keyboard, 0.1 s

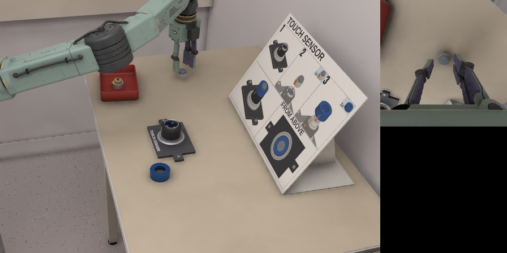R 25 824 1396, 0 100 0, 70 0 71, 45. Base. Camera 874, 4 61 79, 100 -6 0

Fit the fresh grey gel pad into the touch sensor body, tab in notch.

> f6 s1 e2
